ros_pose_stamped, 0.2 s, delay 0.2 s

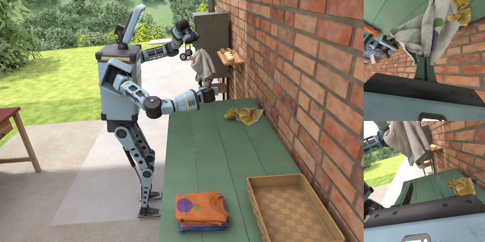R 547 -230 1137, 13 98 -15, 99 -13 0, 60. L 519 19 1327, 48 -50 -72, 74 67 3, 3. Base. Camera 381 -1815 1717, -1 89 -45, 100 -3 -9
right_pose: {position: {x: 0.5472, y: -0.2301, z: 1.1367}, orientation: {x: -0.569, y: -0.500, z: -0.491, w: 0.431}}
right_gripper: {position: 0.0604}
left_pose: {position: {x: 0.5190, y: 0.0195, z: 1.3268}, orientation: {x: 0.383, y: 0.845, z: -0.137, w: 0.347}}
left_gripper: {position: 0.0032}
base: {forward: 0.0000, left: 0.0000, turn_left: 0.000}

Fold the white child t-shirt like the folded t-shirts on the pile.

right_pose: {position: {x: 0.5396, y: -0.2340, z: 1.1144}, orientation: {x: -0.570, y: -0.498, z: -0.493, w: 0.429}}
left_pose: {position: {x: 0.5107, y: 0.0233, z: 1.3055}, orientation: {x: 0.469, y: 0.819, z: -0.086, w: 0.318}}
left_gripper: {position: 0.0050}
base: {forward: 0.0001, left: 0.0001, turn_left: 0.000}
